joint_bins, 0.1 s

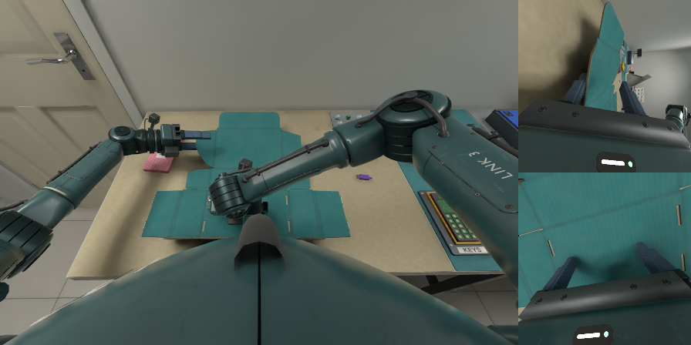R joints 80 2 -114 100 52 -75 112, 383 49 17, 37 -1 -93, -2 -100 0, 110. L joints 39 35 -41 61 123 -58 -21, 584 166 76, 32 -89 -31, -27 -40 87, 58. Torso joints 416. Base. Head 0 52. Camera 102 0 537, 62 0 -79, 0 -100 0

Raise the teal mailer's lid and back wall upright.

128 128 128 128 128 128 128 255 121 127 136 131 134 114 101 125 128 128 128 128 128 128
